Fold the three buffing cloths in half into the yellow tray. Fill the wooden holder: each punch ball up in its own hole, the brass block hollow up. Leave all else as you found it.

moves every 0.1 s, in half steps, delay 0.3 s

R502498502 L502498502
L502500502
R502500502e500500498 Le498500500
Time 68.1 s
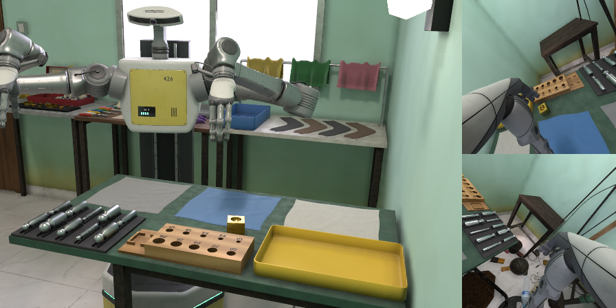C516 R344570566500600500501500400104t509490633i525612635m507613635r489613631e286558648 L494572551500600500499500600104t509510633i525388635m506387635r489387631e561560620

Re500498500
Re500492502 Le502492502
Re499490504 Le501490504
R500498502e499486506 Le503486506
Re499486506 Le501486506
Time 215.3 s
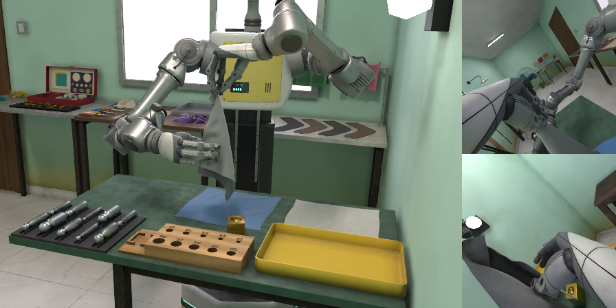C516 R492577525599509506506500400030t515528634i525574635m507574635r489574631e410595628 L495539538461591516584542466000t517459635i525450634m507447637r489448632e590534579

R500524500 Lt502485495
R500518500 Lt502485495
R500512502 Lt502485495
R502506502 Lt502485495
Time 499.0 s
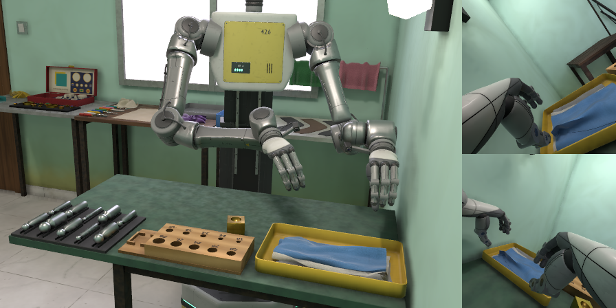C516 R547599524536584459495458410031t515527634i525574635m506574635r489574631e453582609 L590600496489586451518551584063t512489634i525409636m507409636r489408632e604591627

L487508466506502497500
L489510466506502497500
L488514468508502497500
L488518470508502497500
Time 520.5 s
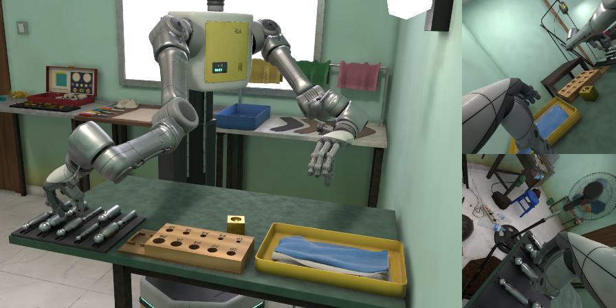C516 R404614506510594533404500529029t515528634i525573635m506573635r489543571e463566560 L563594527475587457544549575093t510504633i525394636m506394636r489393632e578567653

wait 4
R501496504
R503496506
hold
hold
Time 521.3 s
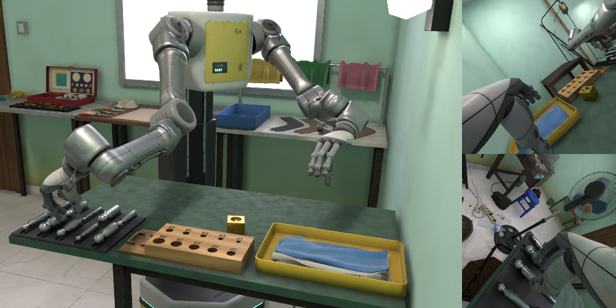C516 R403615506510594533404500529029t515528634i525573635m506573635r489543571e462566560 L563594527475587458544549575093t510504633i525394636m506394636r489393632e578567653

hold
R499504504
R497510504
R497518504
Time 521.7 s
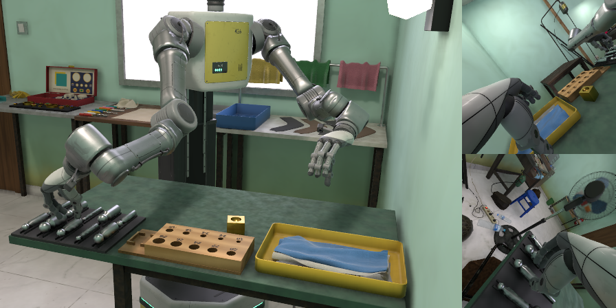C516 R403615506510594533404500529029t515528634i525573635m506573635r489543571e463567561 L563594527475587457544549575093t510504633i525394636m506394636r489393632e578567653

R498524502
R498526502
R499524504
R499520504
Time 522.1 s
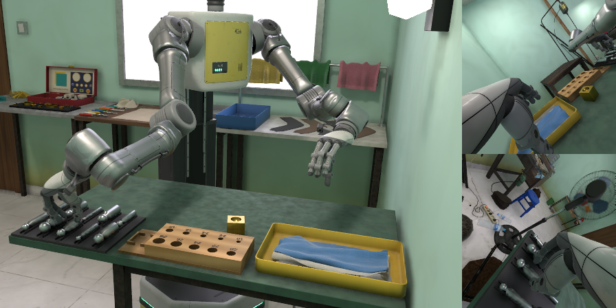C516 R403618507510594533404500529029t515528634i525573635m506573635r489543571e462567561 L563594527475587457544549575093t510504633i525394636m506394636r489393632e578567653

R499514504
R500506502m501502501
Rm501504501
hold
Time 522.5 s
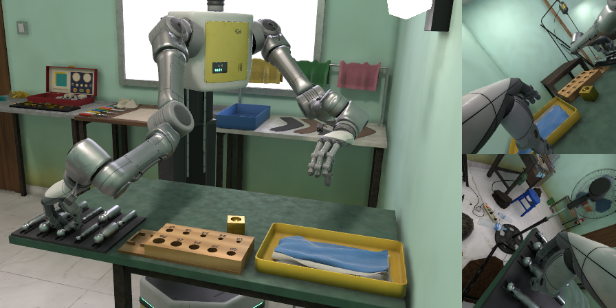C516 R403623506510594533404500529027t515528634i525573635m506570634r489543571e460568561 L563594527475587457544549575093t510504633i525394636m506394636r489393632e578567653

R497500504m501505501
Rt500501500i500499500m500504501
Rt501505500i500496500m500503501
hold
Ri500496500
Rt501503500i500496500
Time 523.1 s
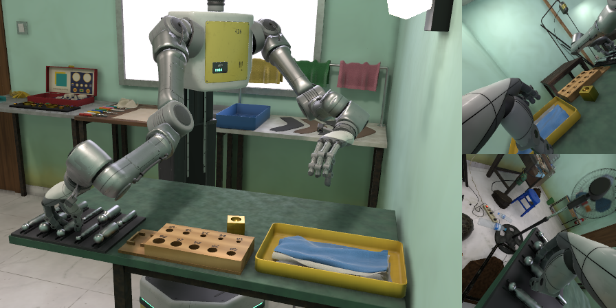C516 R403624506509594533404499529026t515529634i525573635m507570634r489543571e460568561 L563594527475587457544549575093t510504633i525394636m506394636r489393632e578567653

Rt500503500i500496500
Rt500503500i500501500
Rt500503501i500501500
Rt500504499i500496499m500501501
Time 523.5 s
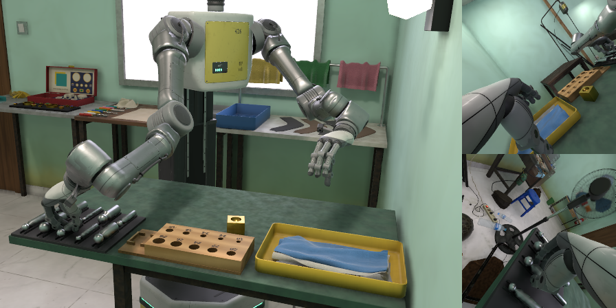C516 R403624506509594533404499529019t516534634i525569636m506569634r489543571e460568561 L563594527475587457544549575093t510504633i525394636m506394636r489393632e578567653

Rt501517494i499489497m500494498r500500497
Rt503529487i498483494m500488495
Rt504532485i497482494m500486494r500500497
Rt504532485i497482494r500500497
Rt503531486r500500497
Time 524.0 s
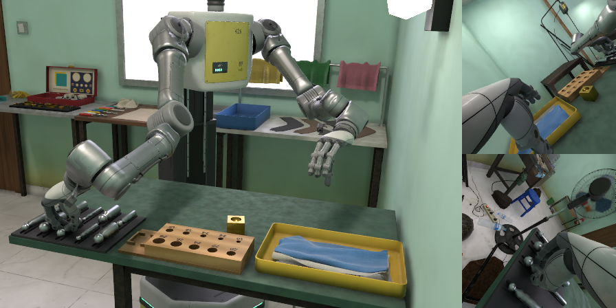C516 R403624506510594533404499529015t516536634i526568635m506568634r489543571e460568561 L563594527475587457544549575093t510504633i525394636m506394636r489393632e578567653

Rt503531485r500500497
Rt503531485r500501497
Rt503531485r500501497
Rt503531486r500501497
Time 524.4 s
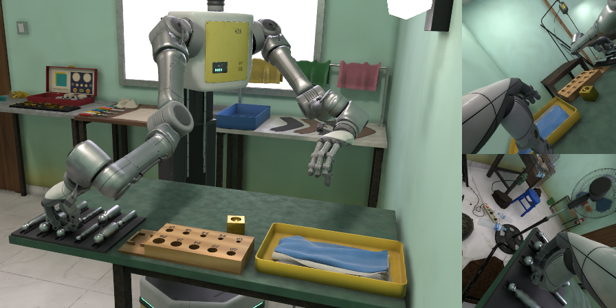C516 R403624506510594533404500529013t516538634i526567635m507567634r489544566e460568561 L563594527475587457544549575093t510504633i525394636m506394636r489393632e578567653

R500490502t503531486r500501497
R500480502t503531486
R500466502t503528488i497484494m499488495r500501498
R504458503t502522492i497487496m499491497r500501499
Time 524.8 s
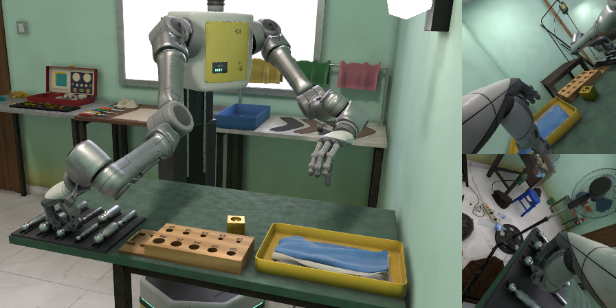C516 R403624506510594533404500529013t516538633i526567635m507567634r489544563e460568561 L563594527475587457544549575093t510504633i525394636m506394636r489393632e578567653

R510448501498498500500t502522492
R514446500496498499500t502525490i497485495m499489495e525484493
R525448497488494496500t503528488i497483494m499487494
R537454495483490494500t504532486i497482493m499486493
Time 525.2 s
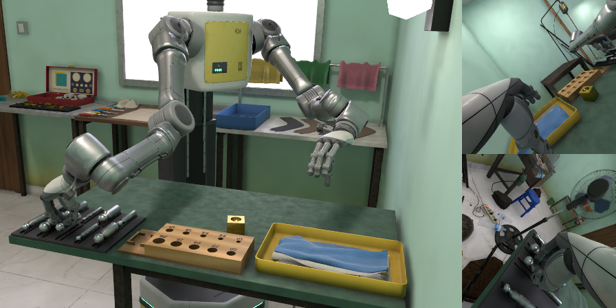C516 R402620506510594533404500529013t516538633i526567636m507567634r489546560e461568561 L562594527475587458544549575093t510504633i525394636m506394636r489393632e578567653

R544460492479486493500t503531486
R548466491475484492500t503531486
R548474491473484492500t503531486
R550476491473484490500t503531486
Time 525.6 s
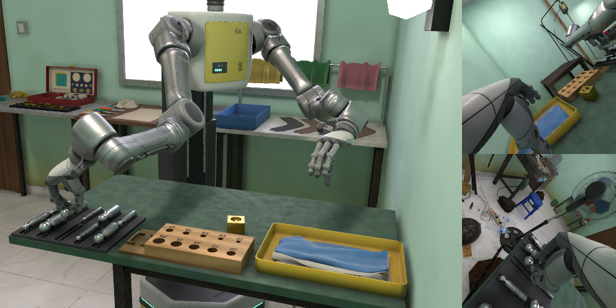C516 R408609505511596526403505525013t516537634i525567636m506567634r489546560e470566562 L563594527475587458544549575093t510504633i525394636m506394636r489393632e578567653

R550478491473484490500t503531486
R550480491473484492500t503531486
R550484491473484492500t503531486
R552486491473482490500t503531486
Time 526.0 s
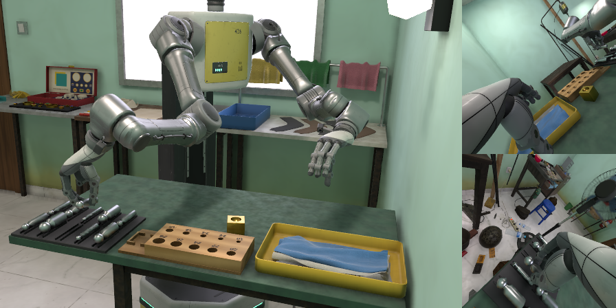C516 R418604502515598509402514512013t516537634i525567636m506567634r489546560e481567567 L563594527475587458544549575093t510504633i525394636m506394636r489393632e578567653

R551490493471482490500t503531486
R550492491471484490500t503531486
R552494491473484490500t503531486
R552494489473484490500t503531486
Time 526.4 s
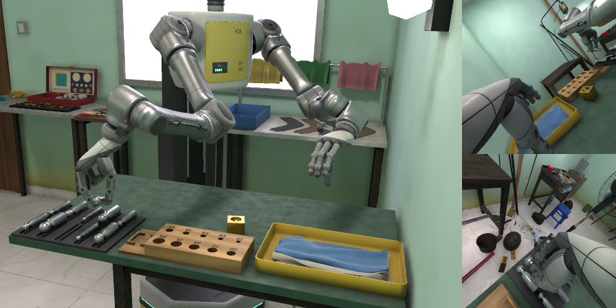C516 R428601498521597492402521496013t516537634i525567636m506567634r489546560e491568573 L563594527475587458544549575093t510504633i525394636m506394636r489393632e578567653

R554496489471484490500t503531486
R552498491471484492500t502531486
R552498491471484492500t502531486
R550498491471484490500t502531486e512524542
